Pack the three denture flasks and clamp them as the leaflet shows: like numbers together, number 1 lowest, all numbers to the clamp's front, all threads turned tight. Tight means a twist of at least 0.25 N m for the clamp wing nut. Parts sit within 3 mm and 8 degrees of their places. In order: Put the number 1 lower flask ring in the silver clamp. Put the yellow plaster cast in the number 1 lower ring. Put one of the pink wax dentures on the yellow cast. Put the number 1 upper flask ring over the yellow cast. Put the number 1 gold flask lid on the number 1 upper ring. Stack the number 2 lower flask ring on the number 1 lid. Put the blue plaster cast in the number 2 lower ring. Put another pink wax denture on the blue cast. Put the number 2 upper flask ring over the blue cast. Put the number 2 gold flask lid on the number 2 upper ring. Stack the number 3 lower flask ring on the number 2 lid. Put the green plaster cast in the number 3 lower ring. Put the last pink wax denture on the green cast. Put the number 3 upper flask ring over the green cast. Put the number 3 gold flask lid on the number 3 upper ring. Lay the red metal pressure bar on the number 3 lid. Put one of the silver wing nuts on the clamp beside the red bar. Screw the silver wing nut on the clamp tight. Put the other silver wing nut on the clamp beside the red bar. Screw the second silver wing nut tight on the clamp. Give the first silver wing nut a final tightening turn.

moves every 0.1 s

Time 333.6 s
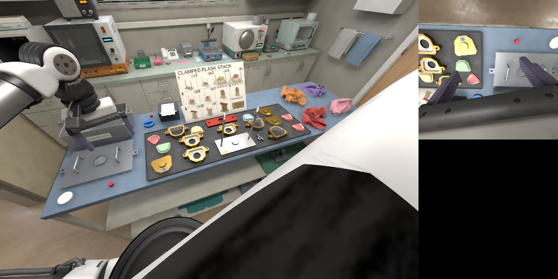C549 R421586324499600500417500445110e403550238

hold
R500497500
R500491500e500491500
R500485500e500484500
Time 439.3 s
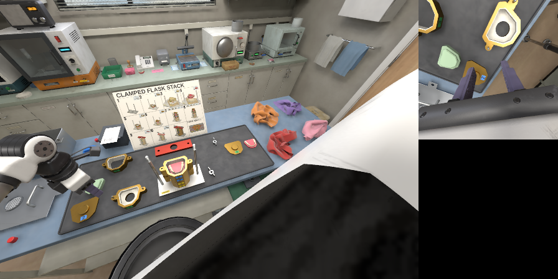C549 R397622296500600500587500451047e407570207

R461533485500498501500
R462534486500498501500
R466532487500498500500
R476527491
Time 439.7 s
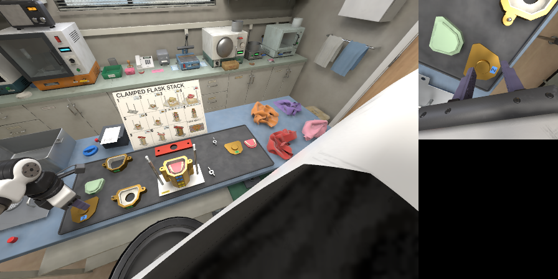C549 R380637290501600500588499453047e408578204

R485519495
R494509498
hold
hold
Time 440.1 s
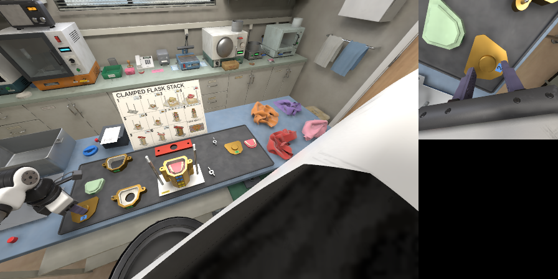C549 R376642288500600500588500453047e408580204

hold
R499507500
R498514500
R499515501
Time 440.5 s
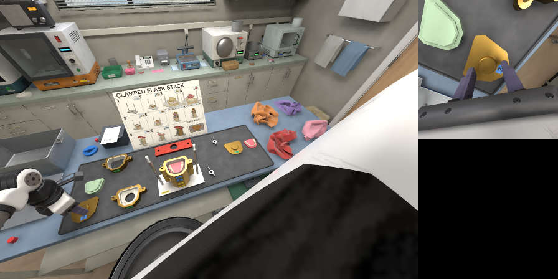C549 R376645288500600500588500453047e408581204

R500512501500501501500
R500507500
R500502500500500500500
hold
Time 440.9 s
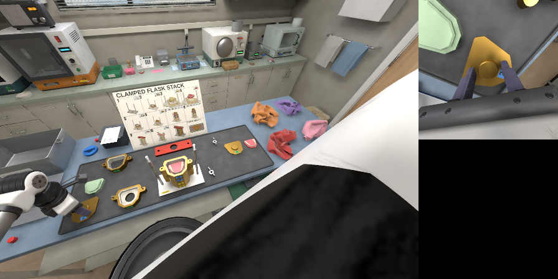C549 R376649288500600500588500453047e408583204

R500500500500500500477
hold
hold
hold
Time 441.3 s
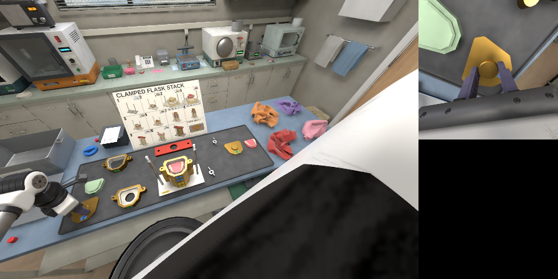C549 R376649288500600500588500453035e408583204

hold
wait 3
R503488501
R508475503
R516463506e500486499
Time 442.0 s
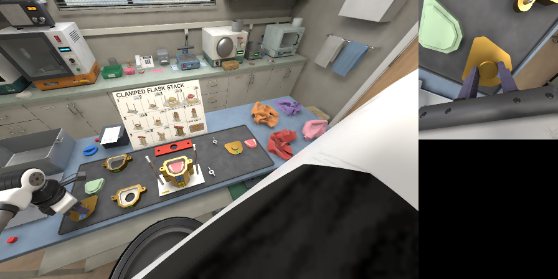C549 R378644289500600500588500453035e408580204

R523457508
R528456510500501500500
R530457511
R531458512500501500500
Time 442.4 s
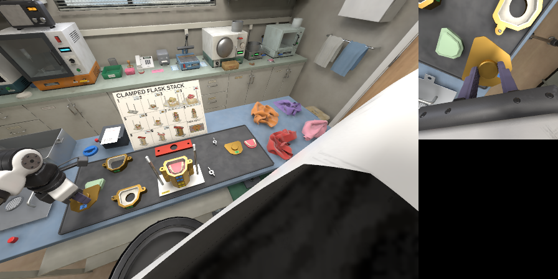C549 R389626293499600500588500452035e408572205

R531458512500502500500
R531458512
R532458512500501500500
R533460512500502500500
